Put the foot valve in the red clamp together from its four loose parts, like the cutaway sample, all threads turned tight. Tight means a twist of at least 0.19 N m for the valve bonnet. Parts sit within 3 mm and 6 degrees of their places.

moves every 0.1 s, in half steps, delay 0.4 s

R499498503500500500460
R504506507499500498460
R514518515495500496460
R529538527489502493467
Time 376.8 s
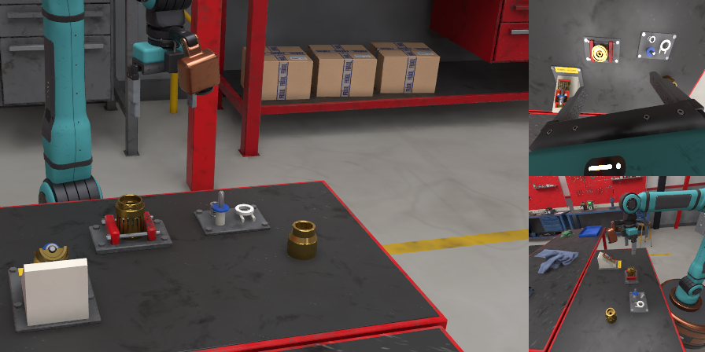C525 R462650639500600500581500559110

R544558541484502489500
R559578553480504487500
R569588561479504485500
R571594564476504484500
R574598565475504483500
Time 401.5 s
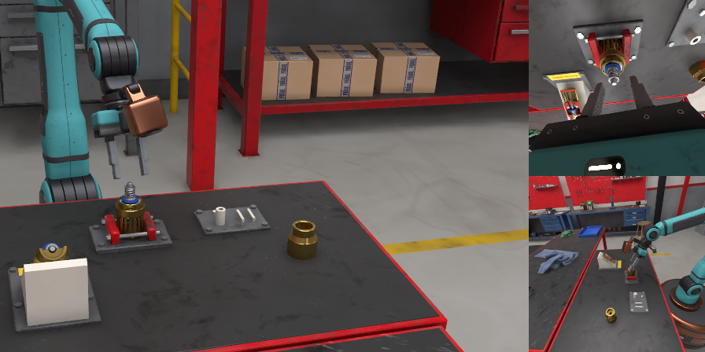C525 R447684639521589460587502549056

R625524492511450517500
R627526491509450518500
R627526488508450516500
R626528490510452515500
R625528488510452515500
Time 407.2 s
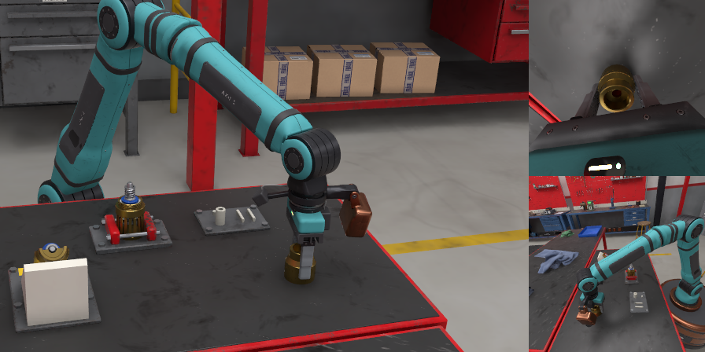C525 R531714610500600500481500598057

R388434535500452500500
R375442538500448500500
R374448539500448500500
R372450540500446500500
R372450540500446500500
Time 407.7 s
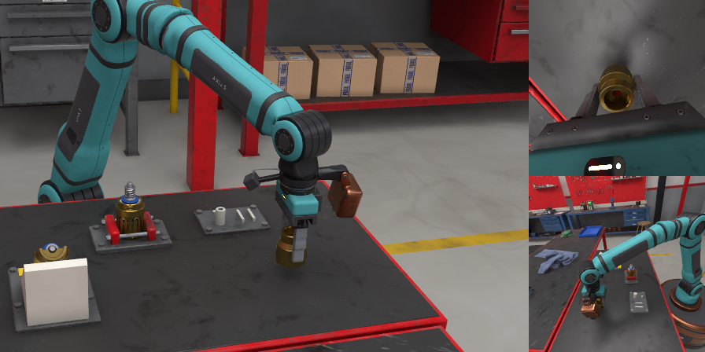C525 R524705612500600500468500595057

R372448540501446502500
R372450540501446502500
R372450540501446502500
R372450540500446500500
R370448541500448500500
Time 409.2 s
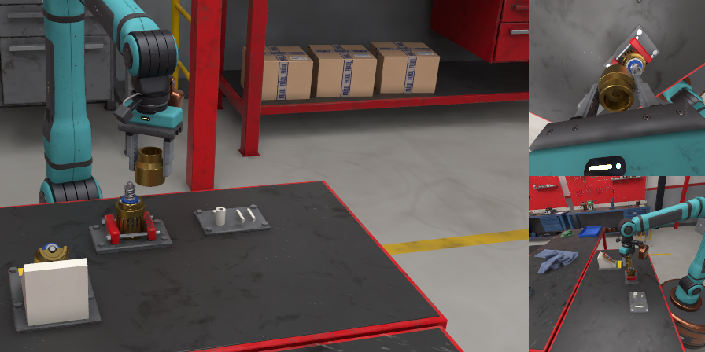C525 R454679634501600500402500521057

hold
hold
hold
hold
hold
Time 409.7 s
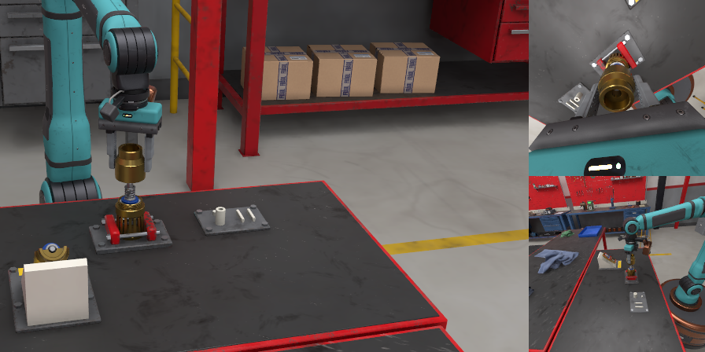C525 R446680636500600500400500508057

hold
R499496503
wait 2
R499510503
R499526503
R499542503
R501550502
R499550503
R498542501
R498532501
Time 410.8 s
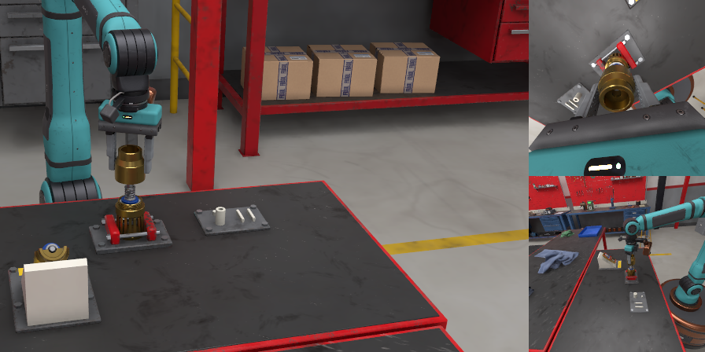C525 R446681636500600500400500507057

R498522501
hold
hold
hold
R499498503500546500500
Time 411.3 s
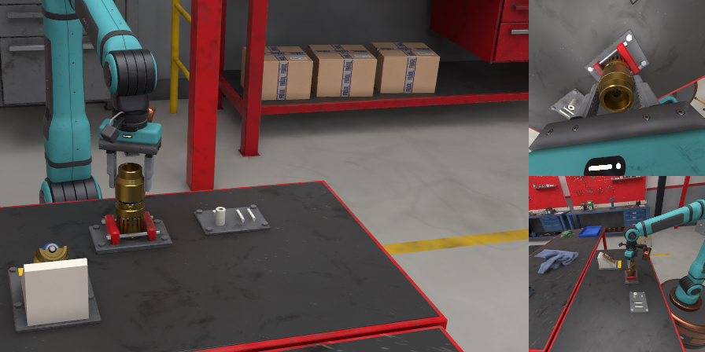C525 R446691636500600500400500507057

R499498503500592500500
R499500503500634500500
R499500503500652500500
R499500503500658500500
R498500501500660500500
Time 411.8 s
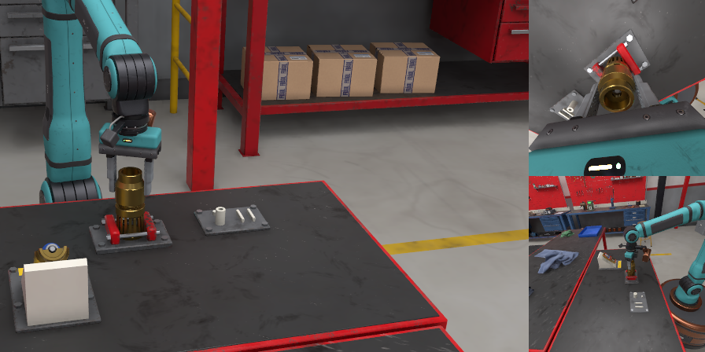C525 R446692636500600500401500510057

R498500501500662500500
R498500501500662500500
R499500503500662500500
R499500503500662500500
R499500503500660500500
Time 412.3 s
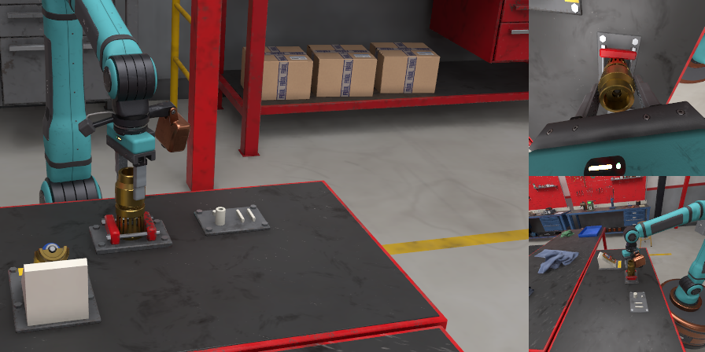C525 R446692636500600500448500585057

R498500504500660500500
R498500504500660500500
R498500504500662500500
R498500504500662500500
R498500504500662500500
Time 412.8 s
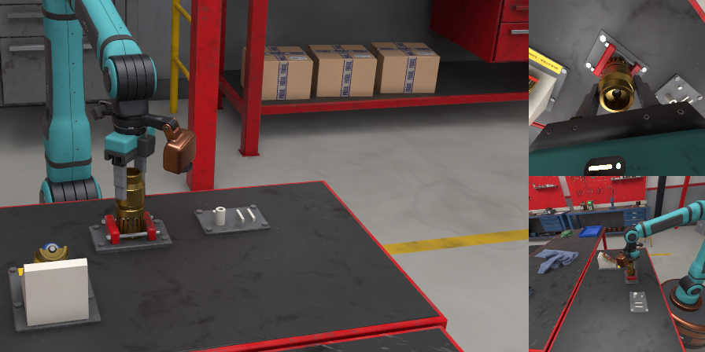C525 R446692636500600500548500588057

R499500503500662500500
R499500503500662500500
R500500504500662500500
R500500504500660500500
R500500504500660500500
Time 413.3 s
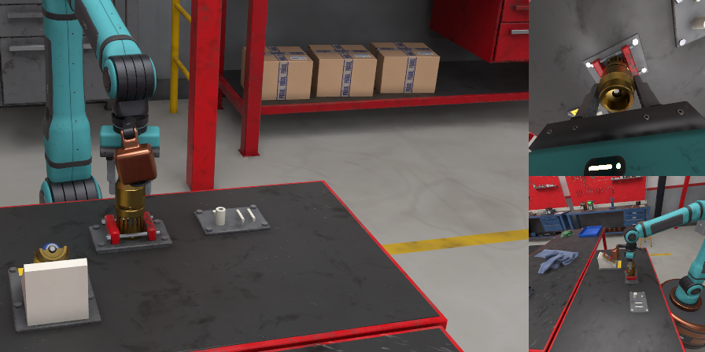C525 R446693636500600500600500503057

R500500504500660500500
R499500503500662500500
R499500503500662500500
R499500503500662500500
R499500503500654500500
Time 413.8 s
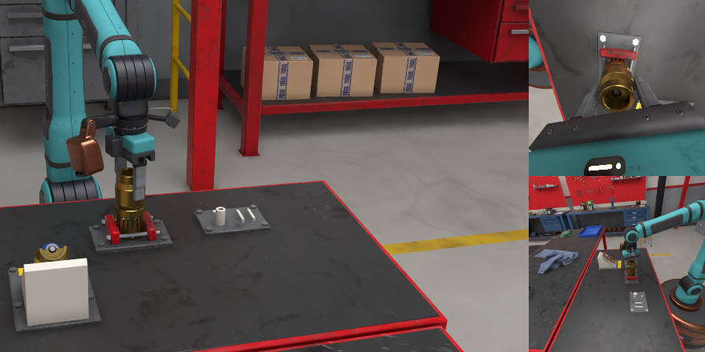C525 R446693636500600500553500415057

R499500503500616500500
hold
hold
hold
hold
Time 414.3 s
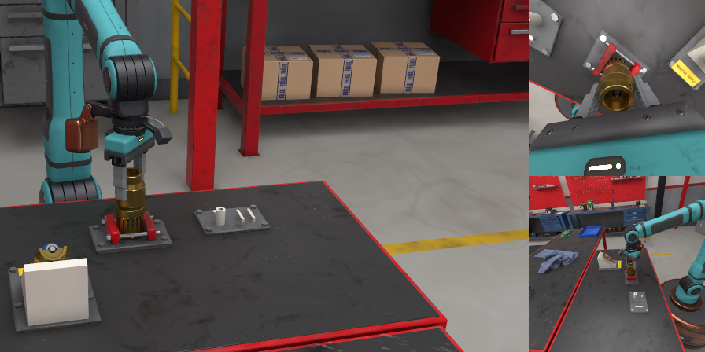C525 R446693636500600500454500411057

hold
R499496503
hold
hold
hold
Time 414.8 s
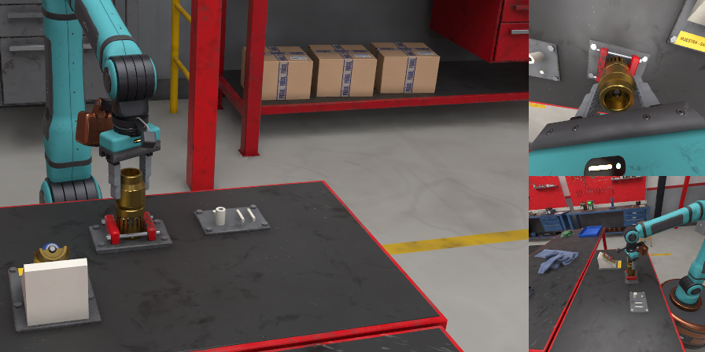C525 R446693636500600500429500429057

R499496503500500500500
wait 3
R499496503500500500512
R499498503
hold
R500502500500474500500
R500502500500432500500
R500502500500390500500
R499500503500362500500
R499500503500348500500
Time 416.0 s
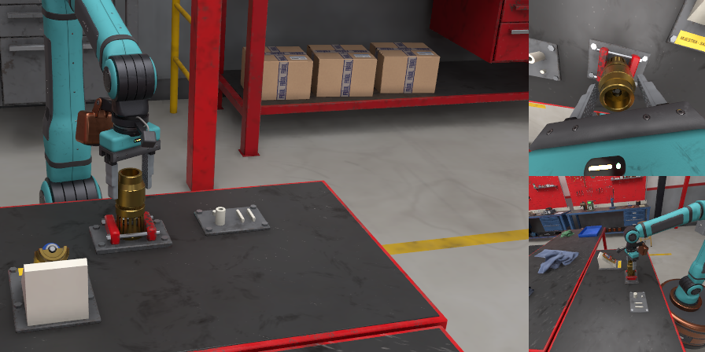C525 R446693636500600500429500429069

R499498503500344500500
R499498503500342500500
R498498501500342500500
R498498501500342500500
R498498501500342500500
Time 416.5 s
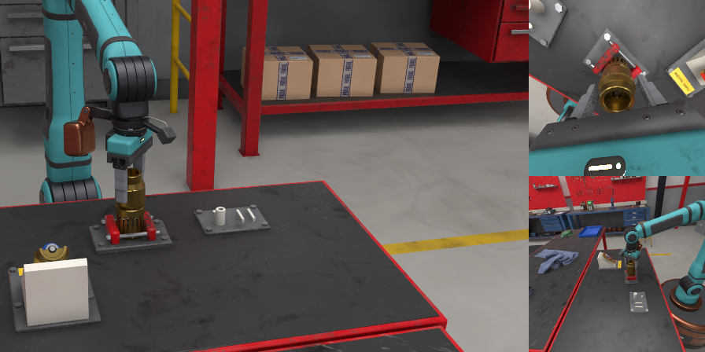C525 R446693636500600500484500401069

R499498503499342498500
R499498503499342498500
R499498503499342498500
R501498502500342500500
R500498500500342500500
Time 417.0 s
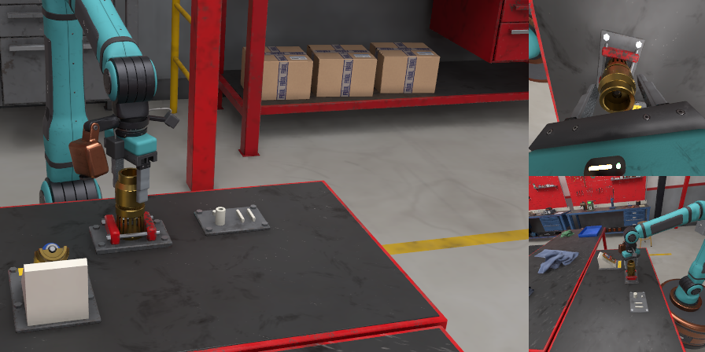C525 R446693636499600500576501435069

R500498500500342500500
R498498501500342500500
R499498503499342498500
R499498503500340500500
R499496503500340500500
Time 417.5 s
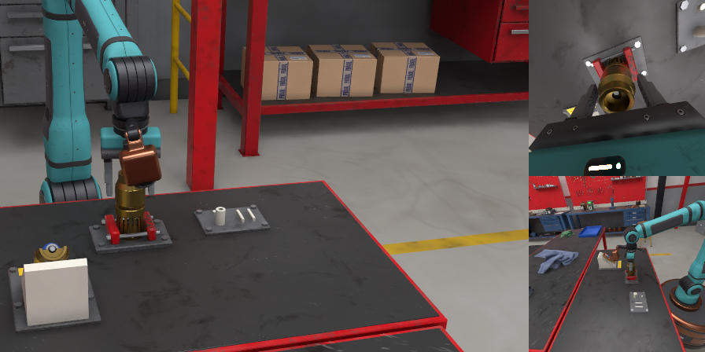C525 R446693636499600500595500531069

R498496501500342500500
R498498501502342499500
R498498501502342499500
R500498500500342500500
R501498502500366500500
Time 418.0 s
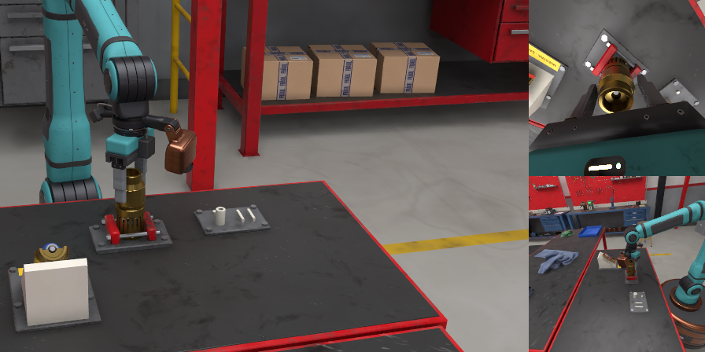C525 R446693636500600500523501597069

R499498503500410500500
R499498503
hold
R498498501500494500482
hold
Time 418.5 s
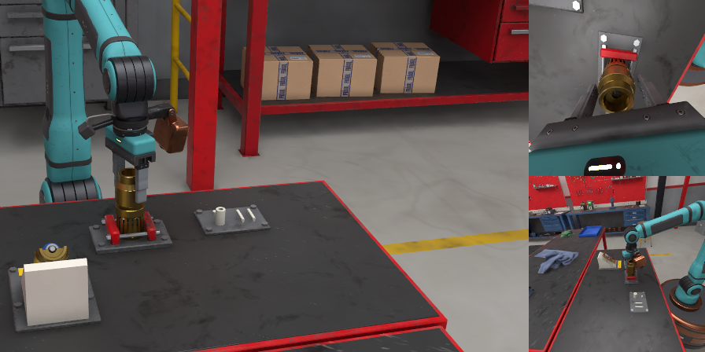C525 R446693636500600500430500571069

hold
hold
R499498503500526500500
R499498503500570500500
R499498503500614500490
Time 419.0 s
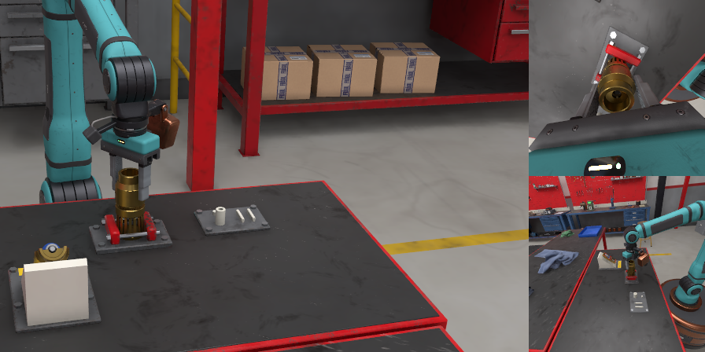C525 R446693636500600500417500555058

R499498503500642500500
R499498503500654500500
R499498503500660500500
R499498503500662500500
R499498503500662500500
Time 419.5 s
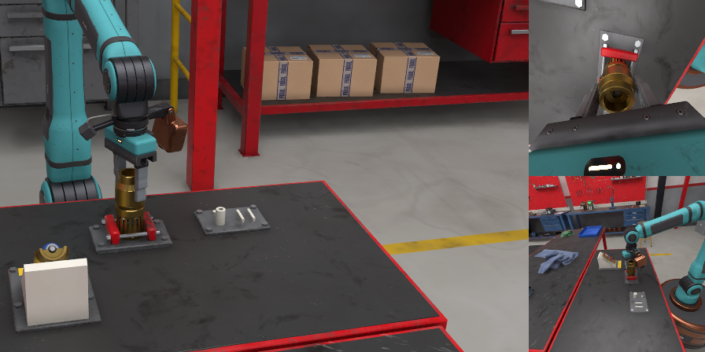C525 R446693636500600500440500580058

R499498503500662500500
R498498504500662500500
R498498504500662500500
R498498504500662500500
R498498504500662500500
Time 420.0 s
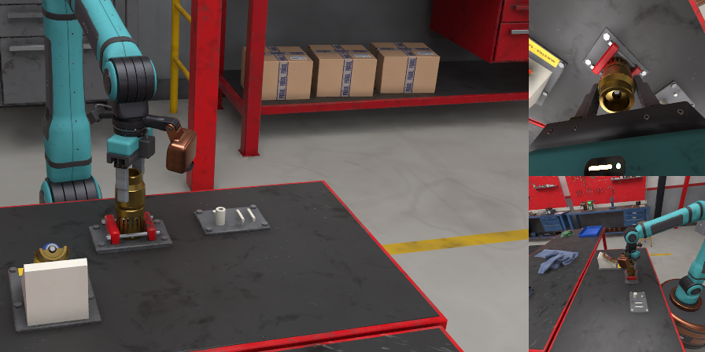C525 R446693636500600500537500593058

R499498503500662500500
R499498503500662500500
R499498503500662500500
R500498504500662500500
R500498504500662500500
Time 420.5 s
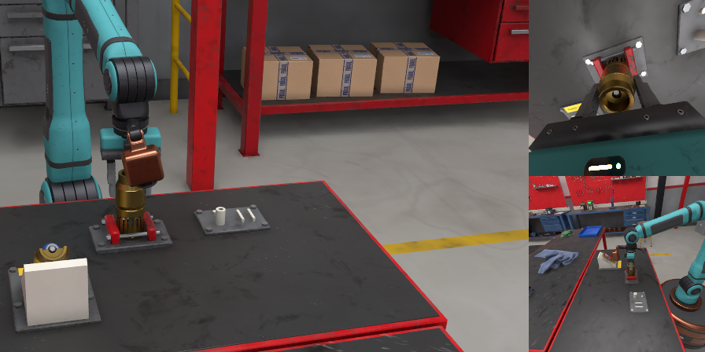C525 R446694636500600500599500515058

R500498504500662500500
R500500504500662500500
R499500503500662500500
R499500503500662500500
R499500503500662500500
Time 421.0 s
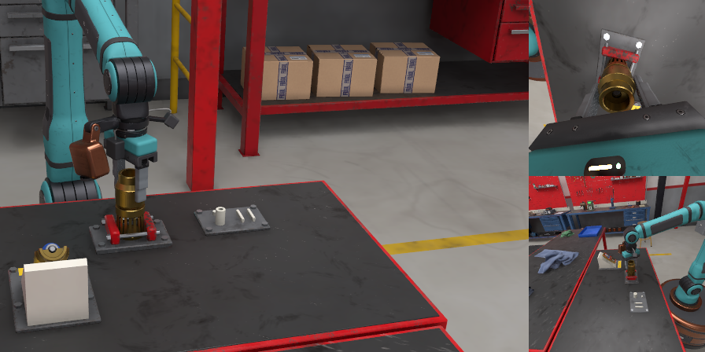C525 R446694636499600500563500422058

R499500503500662500500
R499500503500638500500
R499498503500592500500
R499498503500548500500
hold
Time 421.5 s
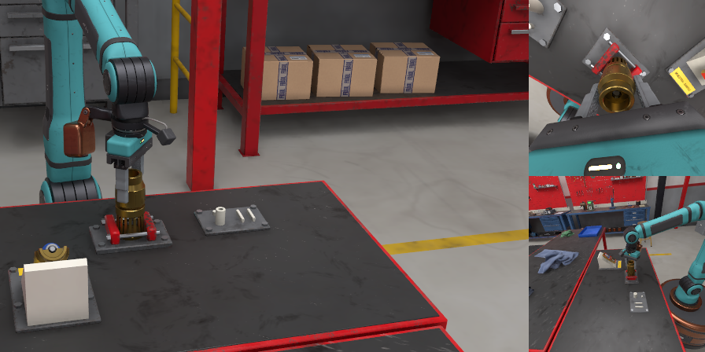C525 R446694636500600500464500407058

hold
hold
hold
R499498503500500500511
hold
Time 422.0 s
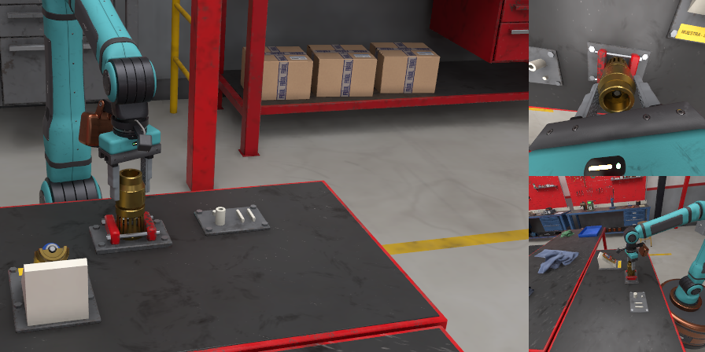C525 R446694636500600500423500436058

hold
hold
R500498500500476500500
R500498500500432500500
R500498500500388500500
R499498503500358500500
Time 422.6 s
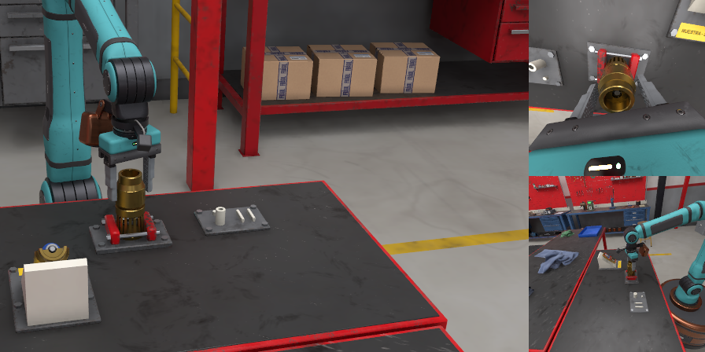C525 R446694636500600501423500436069

R499498503499346498500
R499498503499340498500
R499498503499340498500
R498498501498338501500
R499498503498338501500
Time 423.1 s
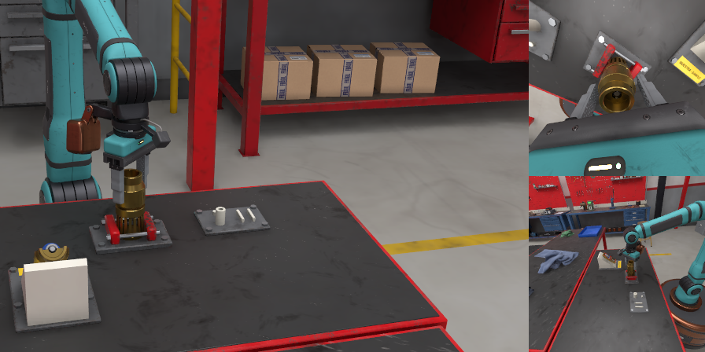C525 R446694636500600501466501406069

R499498503498338501500
R499498503500338500500
R498498501499340498500
R500498500499340498500
R500498500499340498500
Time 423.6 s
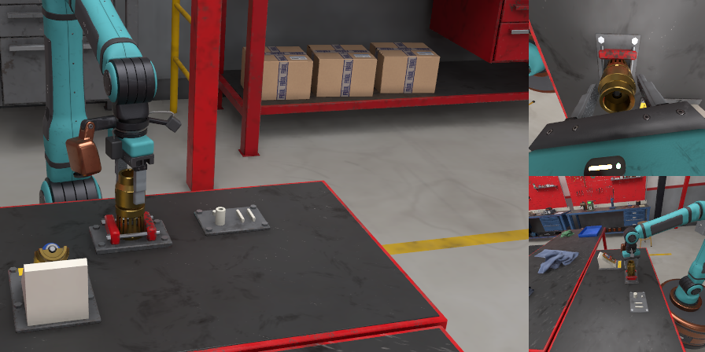C525 R446694636499600500564501423069

R498498501500338500500
R499498503500338500500
R499498503500338500500
R499496503500340500500
R498496501500340500500
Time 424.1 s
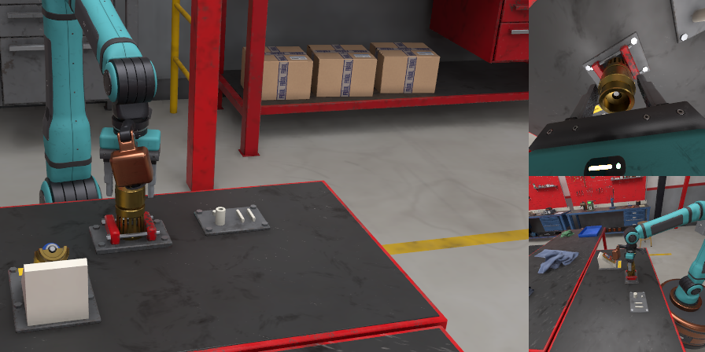C525 R446694636500600500599500516069

R498496501500340500500
R500498500500338500500
R500498500500338500500
R501498502500338500500
R499498503500340500500
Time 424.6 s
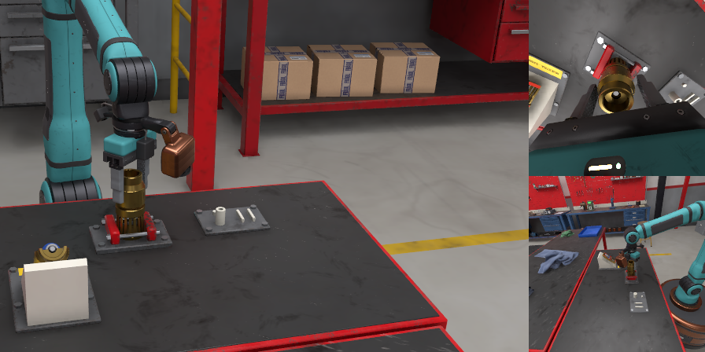C525 R446694636500600500536501593069

R499498503500364500500
R498498501501408502500
hold
hold
R499498503500494500483
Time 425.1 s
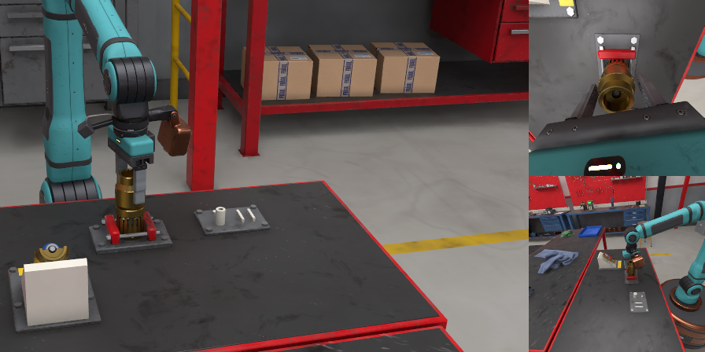C525 R446694636500600499437501578069

R499498503
hold
hold
R499498503500526500500
R499498503500570500490
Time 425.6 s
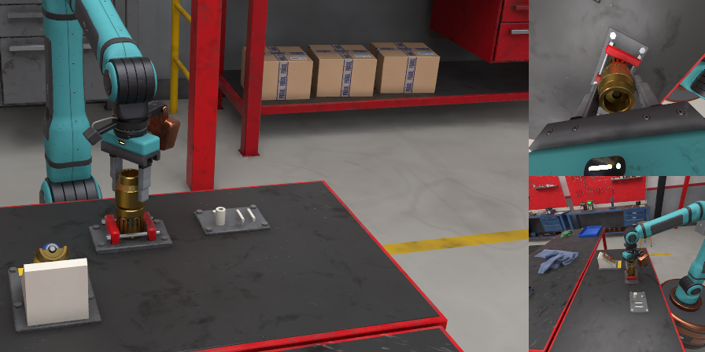C525 R446694636500600500417500556058

R499498503500614500500
R499498503500642500500
R499498503500654500500
R499498503500660500500
R499498503500662500500
R499498503500662500500
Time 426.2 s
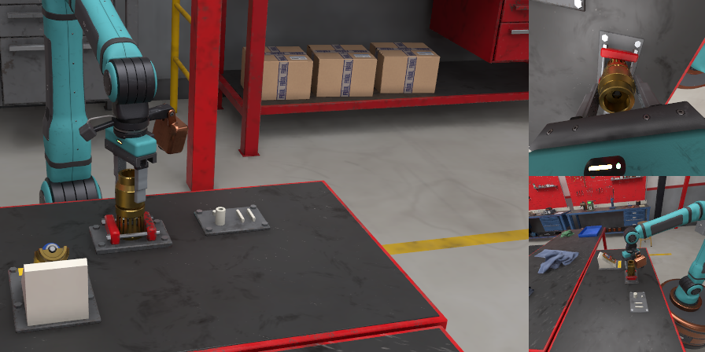C525 R446694636500600500441500580057

R499498503500662500500
R499498503500662500500
R499498503500662500500
R499498503500662500500
R499498503500662500500
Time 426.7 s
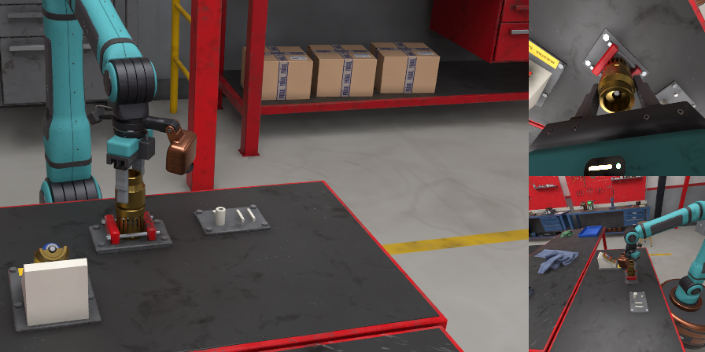C525 R446694636500600500538500593057

R499498503500662500500
R499500503500662500500
R499500503500662500500
R499500503500660500500
R499500503500660500500
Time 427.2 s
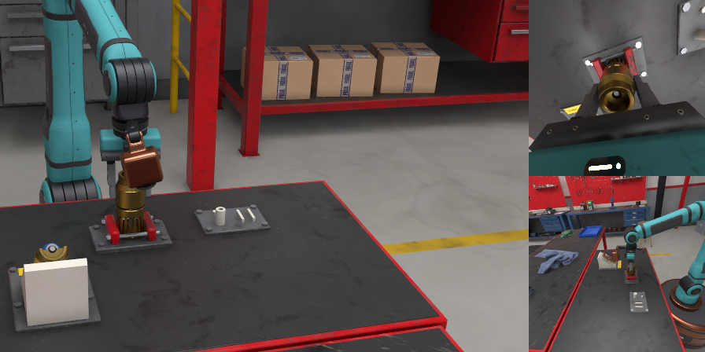C525 R446694636500600500599500514057

R499500503500660500500
R499500503500662500500
R499500503500662500500
R499500503500662500500
R499500503500662500500
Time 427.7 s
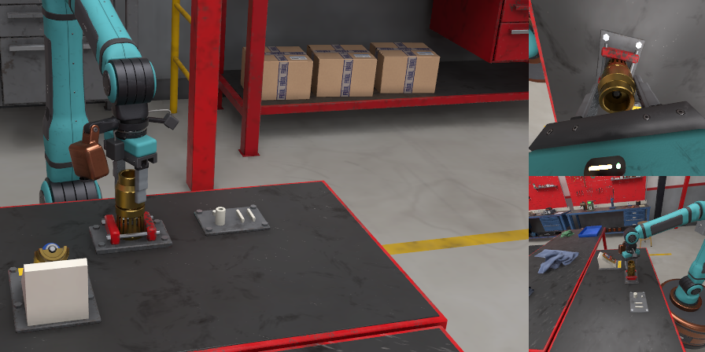C525 R446694636500600500562500422057

R499500503500662500500
R499500503500636500500
R499500503500592500500
hold
hold
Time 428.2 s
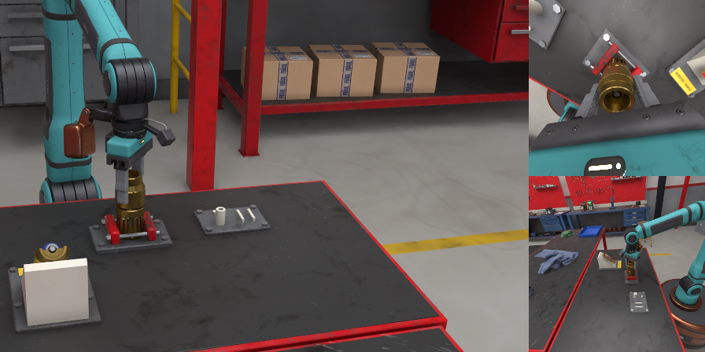C525 R446694636500600500463500407057

hold
hold
hold
R499498503500500500512
hold
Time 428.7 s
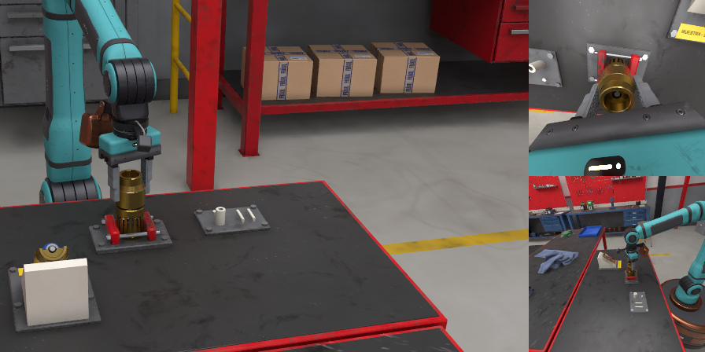C525 R446694636500600500423500437057

hold
hold
R498498501500476500500
R498498501500436500500
R498498501500394500500
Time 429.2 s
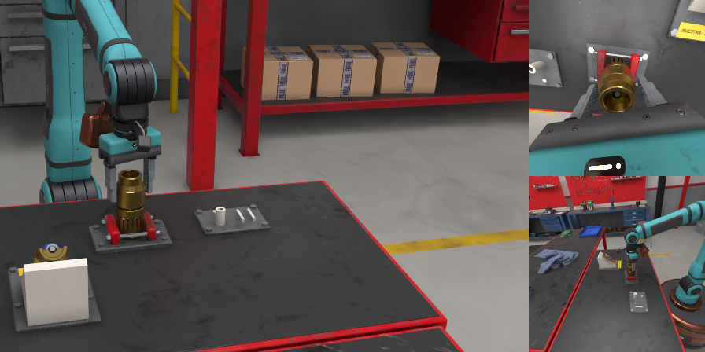C525 R446694636500600500422500437069

R501498502500368500500
R501498502500356500500
R501498502500354500500
R499498503500352500500
R499498503500352500500
R499498503500350500500
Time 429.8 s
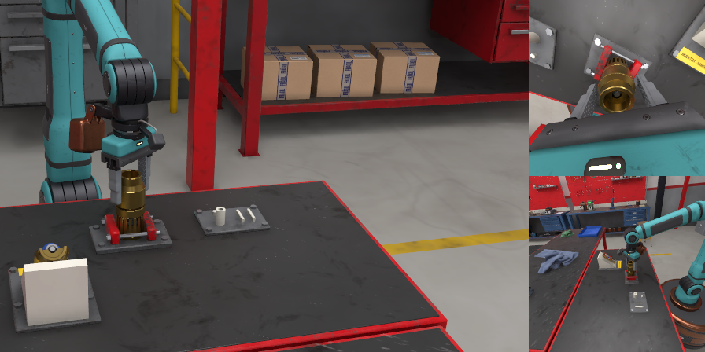C525 R446695636500600500454500411069

R498498501500350500500
R498498501499350498500
R498498501499352498500
R499498503499352498500
R499498503499352498500
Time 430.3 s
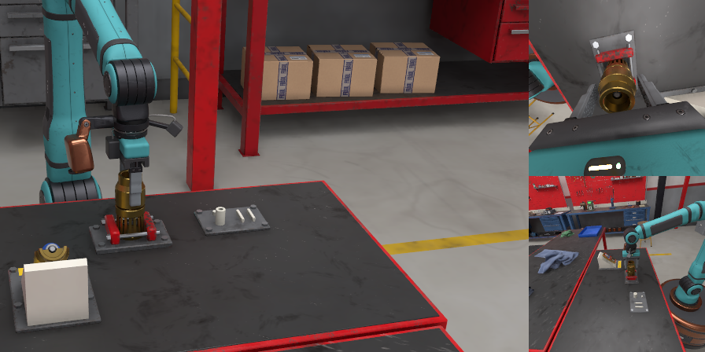C525 R446695636500600501546501411069

R499498503500350500500
R498498501500350500500
R498496501500350500500
R500496500499352498500
R499496503499352498500
